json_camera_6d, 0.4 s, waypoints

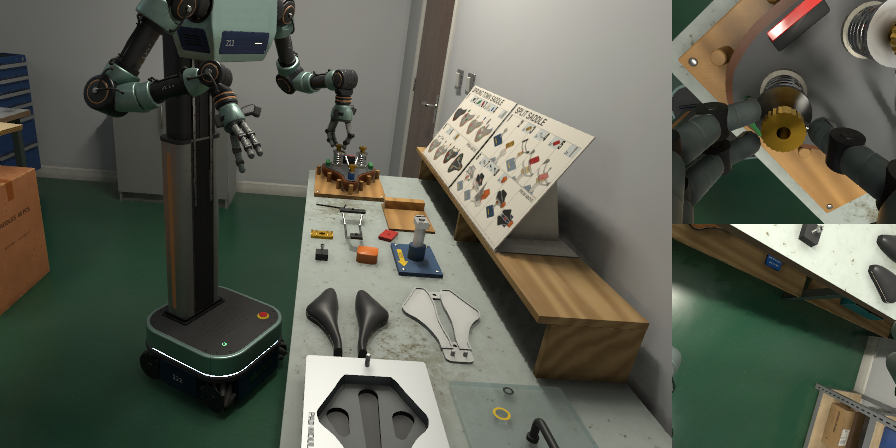R -228 -166 1286, 36 93 -1, 39 -16 -91, 126, tips 0 -75 146, 12 74 147, -12 74 147. L 12 -299 1861, -9 92 38, 77 30 -56, 29, tips 0 24 146, 12 -22 146, -12 -22 146. Base. Camera 557, 9 -92 -38
{"right": {"position": [-0.228, -0.166, 1.286], "rotation": [0.848, -0.320, 0.422, 0.391, -0.161, -0.906], "gripper": 0.126, "thumb": [0.000, -0.075, 0.146], "index": [0.012, 0.074, 0.147], "middle": [-0.012, 0.074, 0.147]}, "left": {"position": [0.012, -0.299, 1.861], "rotation": [0.634, -0.240, 0.735, 0.769, 0.301, -0.565], "gripper": 0.029, "thumb": [0.000, 0.024, 0.146], "index": [0.012, -0.022, 0.146], "middle": [-0.012, -0.022, 0.146]}, "base": [0.000, 0.000, 0.000]}

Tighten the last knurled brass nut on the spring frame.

{"right": {"position": [-0.228, -0.166, 1.286], "rotation": [0.848, -0.320, 0.422, 0.391, -0.161, -0.906], "gripper": 0.126, "thumb": [0.000, -0.075, 0.146], "index": [0.012, 0.074, 0.147], "middle": [-0.012, 0.074, 0.147]}, "left": {"position": [0.013, -0.303, 1.860], "rotation": [0.245, -0.347, 0.905, 0.966, 0.170, -0.196], "gripper": 0.030, "thumb": [0.000, 0.024, 0.145], "index": [0.012, -0.023, 0.147], "middle": [-0.012, -0.023, 0.146]}, "base": [0.000, 0.000, 0.000]}
